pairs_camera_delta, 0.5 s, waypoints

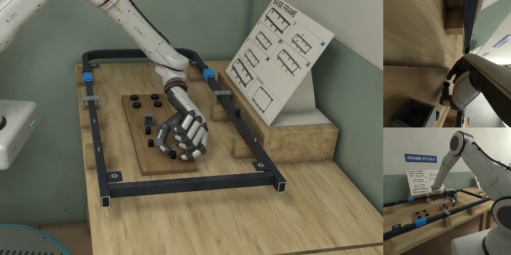R -52 81 1471, -44 85 -29, 85 28 -45, 13, tips 24 42 154, 24 91 157, 9 62 105, -14 57 93, -31 57 81. Base. Camera 764, 6 -89 -45

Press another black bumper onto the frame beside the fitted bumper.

position x=+11 y=-38 z=-3 grip=+1 thumb thumb_x=+0 thumb_y=+0 thumb_z=+0 index index_x=+0 index_y=+0 index_z=+0 middle middle_x=+0 middle_y=+0 middle_z=+1 ring ring_x=+0 ring_y=+0 ring_z=-1 little little_x=+1 little_y=-1 little_z=+3 | base forward=+0 left=+0 turn_left=+0.0
